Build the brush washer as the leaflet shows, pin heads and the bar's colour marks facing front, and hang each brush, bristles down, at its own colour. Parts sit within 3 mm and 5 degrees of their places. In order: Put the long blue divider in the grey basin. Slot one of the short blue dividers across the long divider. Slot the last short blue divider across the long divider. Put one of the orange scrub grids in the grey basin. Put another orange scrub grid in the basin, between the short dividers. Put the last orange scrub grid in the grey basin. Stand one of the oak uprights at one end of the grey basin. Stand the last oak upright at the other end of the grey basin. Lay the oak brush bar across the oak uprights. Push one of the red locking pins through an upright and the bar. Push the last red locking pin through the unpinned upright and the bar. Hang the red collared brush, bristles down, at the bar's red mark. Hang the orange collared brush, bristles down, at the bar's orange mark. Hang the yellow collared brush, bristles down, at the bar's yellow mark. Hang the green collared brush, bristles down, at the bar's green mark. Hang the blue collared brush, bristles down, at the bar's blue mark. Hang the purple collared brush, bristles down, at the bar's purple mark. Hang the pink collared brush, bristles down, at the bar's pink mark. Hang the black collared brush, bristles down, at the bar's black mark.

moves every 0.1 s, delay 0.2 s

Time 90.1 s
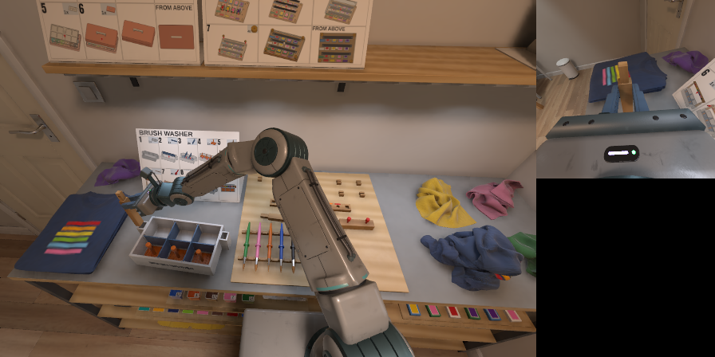C546 R382650372407536510514509599023e505577347

R502503500499502498500
R502504500500503497500
R502504500
R500505500500501498500
R500505501
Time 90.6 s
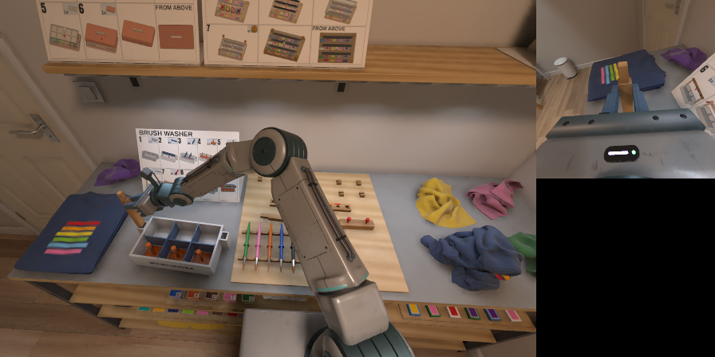C546 R382651372409539512517510598023e504576346

R499504501
R499503501500500501500
R502505498503500504500
R506505495506500507500
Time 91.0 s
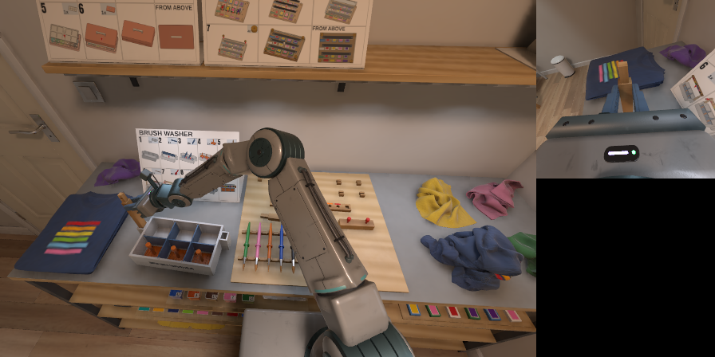C546 R382653372409540513518509598023e503576345

R506503495506500506500
R503501498
hold
hold
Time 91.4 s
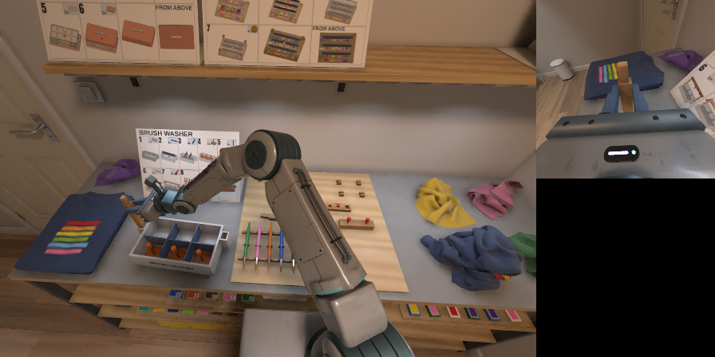C546 R383655371407533515517505598023e501576344

hold
R503503497502500502500
R505508496504500504500
R504514496504500504500
R502517498
